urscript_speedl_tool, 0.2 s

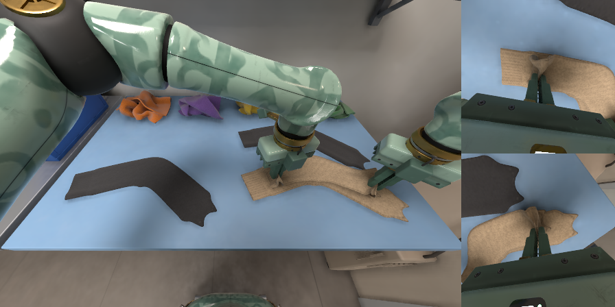R 355 332 184, 0 100 1, 79 1 -61, 4. L 116 332 214, 1 100 0, 96 -1 27, 4. Base. Head 0 50. Camera 1167, 0 77 64, 100 0 0

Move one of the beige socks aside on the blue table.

speedl(in_tool([-0.016, 0.008, 0.015, 0.00, 0.00, 0.00]), a=5) # right
rq_move(255) # right
speedl(in_tool([-0.013, -0.006, 0.014, 0.00, 0.00, 0.00]), a=5) # left
rq_move(255) # left
set_base([0.000, 0.000, 0.00])
set_head([0.00, 0.00])
